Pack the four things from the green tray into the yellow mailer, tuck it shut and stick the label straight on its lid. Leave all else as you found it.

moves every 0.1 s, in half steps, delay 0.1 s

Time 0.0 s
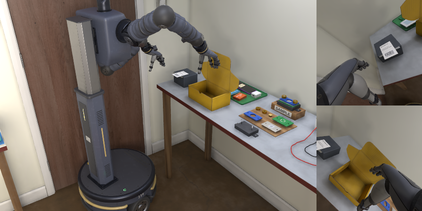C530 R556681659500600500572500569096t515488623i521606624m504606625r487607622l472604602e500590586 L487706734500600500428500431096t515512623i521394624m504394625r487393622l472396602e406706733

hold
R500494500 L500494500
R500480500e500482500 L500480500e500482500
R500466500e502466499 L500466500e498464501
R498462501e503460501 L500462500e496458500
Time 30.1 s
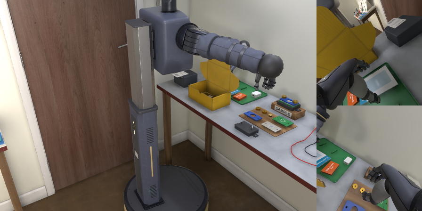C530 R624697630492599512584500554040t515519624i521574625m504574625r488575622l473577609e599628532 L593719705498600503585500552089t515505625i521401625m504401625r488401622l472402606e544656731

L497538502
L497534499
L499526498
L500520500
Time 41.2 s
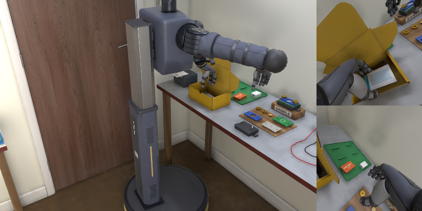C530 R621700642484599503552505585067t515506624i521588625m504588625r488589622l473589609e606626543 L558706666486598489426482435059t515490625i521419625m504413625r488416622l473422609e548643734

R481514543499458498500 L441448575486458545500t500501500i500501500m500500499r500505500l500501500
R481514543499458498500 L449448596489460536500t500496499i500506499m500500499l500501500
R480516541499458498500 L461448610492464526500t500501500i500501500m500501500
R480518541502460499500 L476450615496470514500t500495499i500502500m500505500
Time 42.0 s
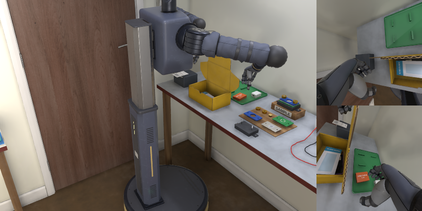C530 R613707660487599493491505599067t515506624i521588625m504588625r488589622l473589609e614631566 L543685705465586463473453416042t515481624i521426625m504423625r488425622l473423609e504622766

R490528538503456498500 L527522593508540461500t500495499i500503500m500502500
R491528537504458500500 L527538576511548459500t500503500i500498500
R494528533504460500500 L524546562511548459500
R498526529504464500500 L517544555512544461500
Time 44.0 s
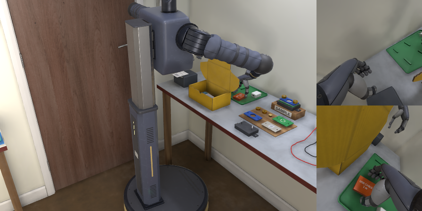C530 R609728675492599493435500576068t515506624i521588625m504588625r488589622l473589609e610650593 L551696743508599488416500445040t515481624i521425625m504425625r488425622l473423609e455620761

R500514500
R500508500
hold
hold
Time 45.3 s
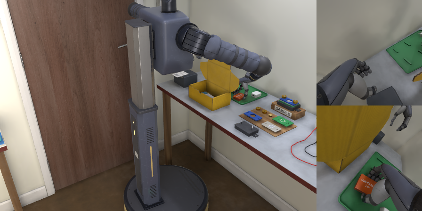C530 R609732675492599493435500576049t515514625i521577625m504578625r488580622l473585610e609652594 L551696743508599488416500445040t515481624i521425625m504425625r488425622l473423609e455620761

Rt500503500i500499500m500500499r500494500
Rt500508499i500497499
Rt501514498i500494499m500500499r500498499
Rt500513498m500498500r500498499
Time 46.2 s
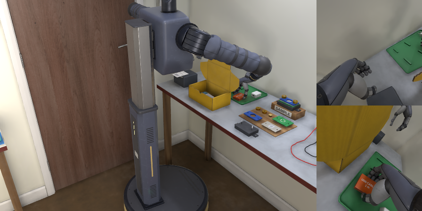C530 R610732675492599493435500576045t516516624i521576625m504576625r487575622l472590609e609652594 L551696743508599488416500445040t515481624i521425625m504425625r488425622l473423609e455620761

R502462499498502501500
R506434494492510502500
R508412486484520504500e525438479
R513402474480526505500e526426469
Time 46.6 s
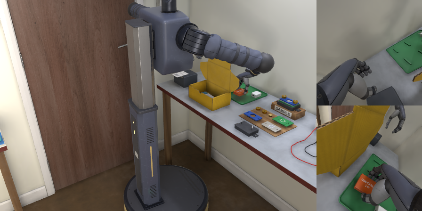C530 R610721674491599489439503579045t516516624i521576625m504576625r487575622l472590609e611648592 L551696743508599488416500445040t515481624i521425625m504425625r488425622l473423609e455620761

R513402463480528502500e523426459
R512408449481530499500e517428444
R510410441482530496500e511426438
R502418435484530496500
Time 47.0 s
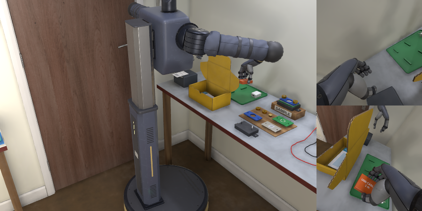C530 R613700664487597478458515589045t516516624i521576625m504576625r487575622l472590609e616631582 L551696743508599488416500445040t515481624i521425625m504425625r488425622l473423609e455620761

R494422432484532493500
R481432430483532491500t498511499
R470440432486532492500
R455454438486534492500e481450435
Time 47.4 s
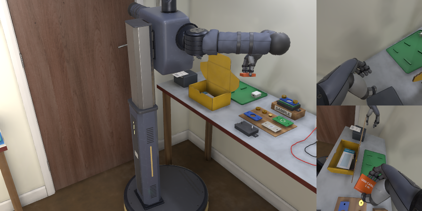C530 R610684649487594470481527594045t515515624i521576625m504576625r487575622l472590609e616617566 L551696743508599488416500445040t515481624i521425625m504425625r488425622l473423609e455620761

R440468447487536494500e481454451
R423484458490536494500e485472465
R414498471491534496500e491484484
R410512487494532497500
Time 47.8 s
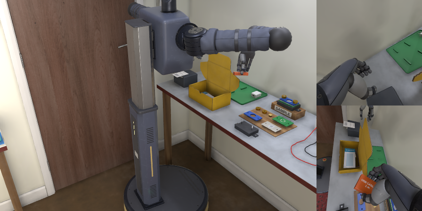C530 R596678638483593467508535593045t514515624i521575625m504576625r487575622l472590609e612608554 L551696743508599488416500445040t515481624i521425625m504425625r488425622l473423609e455620761

R410524503495532499500
R413534517497530499500
R418542526500530500500
R423548539503532501500t501512498i500495499m500497499r501498500
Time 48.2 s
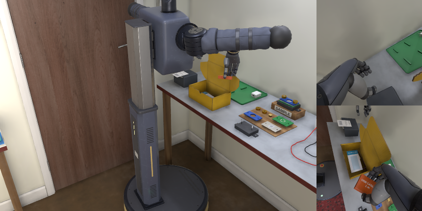C530 R577684639478592468530537588045t514515624i521575625m504576625r487575622l472590609e614609560 L551696743508599488416500445040t515481624i521425625m504425625r488425622l473423609e455620761

R429552549506532499500
R440556560509532495500
R448556566511534491500
R461550568513534490500e485570607
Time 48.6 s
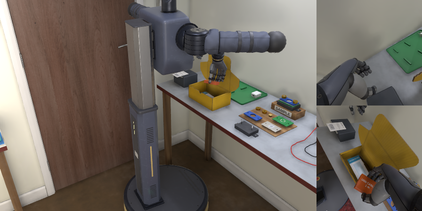C530 R562696651474594479551532580045t515516624i521576625m504576625r488576622l472590609e617620582 L551696743508599488416500445040t515481624i521425625m504425625r488425622l473423609e455620761

R470542568515532487500
R478536563516530484500
R485532559516530484500
R490526552515528482500
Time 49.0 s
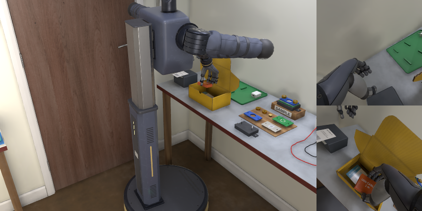C530 R556705666480598495571518568045t515516624i521576625m504576625r488576622l472590609e613635603 L551696743508599488416500445040t515481624i521425625m504425625r488425622l473423609e455620761

R491518544515524482500e466538561
R493512536513518486500e469526550
R495510528509514488500e475520537
R499504514505508493500
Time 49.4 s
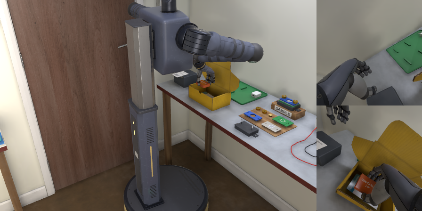C530 R555709676492599507583503556045t515516624i521576625m504576625r488576622l472590609e606644616 L551696743508599488416500445040t515481624i521425625m504425625r488425622l473423609e455620761

R499500503
hold
hold
R507512505
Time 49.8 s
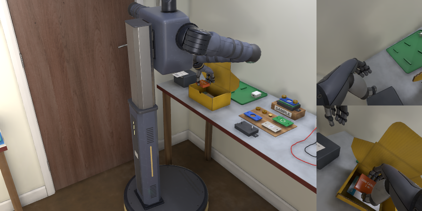C530 R555709677494599509584500554045t515516624i521576625m504576625r488576622l472590609e604646618 L551696743508599488416500445040t515481624i521425625m504425625r488425622l473423609e455620761

R515526510
R514538508
R513546506e494532485
R506552503e487548477
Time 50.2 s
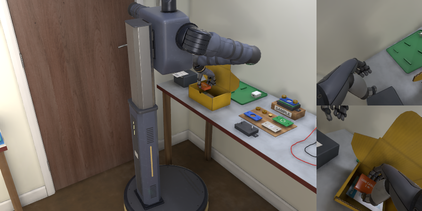C530 R557716679494599508584500555045t515516624i521576625m504576625r488576622l472590609e604648617 L551696743508599488416500445040t515481624i521425625m504425625r488425622l473423609e455620761

R503552501e483554475
R500542500502500499500e484546477
R499528498e488532484
R500516500
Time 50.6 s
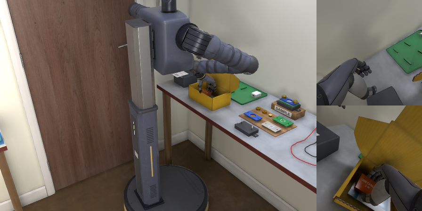C530 R558726680494599509584500555045t515516624i521576625m504576625r488576622l472590609e601658612 L551696743508599488416500445040t515481624i521425625m504425625r488425622l473423609e455620761

R500512500t500508500i500495500
Rt500503500i500498500m500499500r500499500
Rt500499500i500501500m500501500r500501500l500501500
Rt500498500i500503500m500503500r500503500l500502499
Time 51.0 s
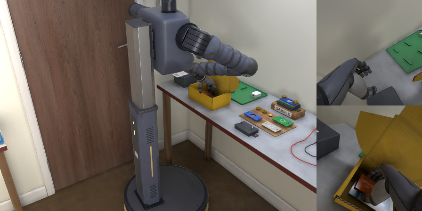C530 R558728680495599509584500555047t515514624i521576625m504576625r488576622l472590609e600660611 L551696743508599488416500445040t515481624i521425625m504425625r488425622l473423609e455620761

Rt500497500i500504500m500504500r500504500l500504499
Rt500496500i500504500m500504500r500505500l500505498
Rt500495500i500506500m500506500r500508500l500506498
Ri500505500l500501499
Rt500498500l500498501
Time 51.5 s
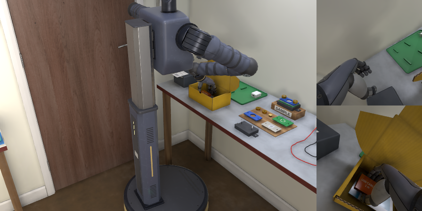C530 R558728679495599509584500554056t515510624i521582625m504581625r488582622l472595607e600660611 L551696743508599488416500445040t515481624i521425625m504425625r488425622l473423609e455620761

Rm500503501l500496502
Rl500497501
Rm501503501l499498500
Rm501502500l500498500
Rl500498500
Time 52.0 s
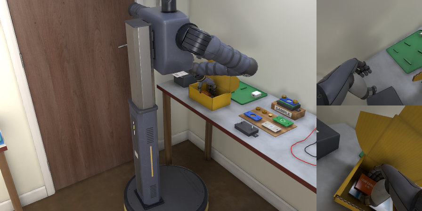C530 R558728679495599509584500554062t515508624i521585625m504585626r488586622l473589609e600660611 L551696743508599488416500445040t515481624i521425625m504425625r488425622l473423609e455620761

hold
R500498500
R500484500
R500466500
R502452499m500500499
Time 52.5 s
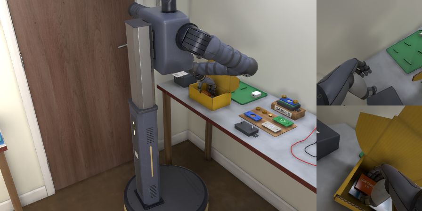C530 R558727679495599509584500554062t515508624i521585625m505586626r488586622l473588609e600660611 L551696743508599488416500445040t515481624i521425625m504425625r488425622l473423609e455620761

R501442497499502503500t500503500i500498500m499496499r500497500l500497500e514474504
R496430489498510508500t500504500m499499500e514472504
R491424475496518514500t500509500i500495500m500498500
R496432456494524517500t500512499i500493500m500497500
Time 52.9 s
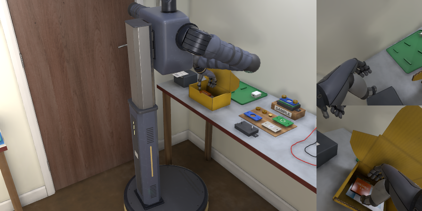C530 R557714678492599509586502552058t515510624i521583625m504584625r488584622l473585609e603655612 L551696743508599488416500445040t515481624i521425625m504425625r488425622l473423609e455620761

R508448438491526521500t500499500i499500500m500498500
R523466423491528521500i500502500e522498430
R536478413491530521500e525494410
R548490411490530519500e522492393
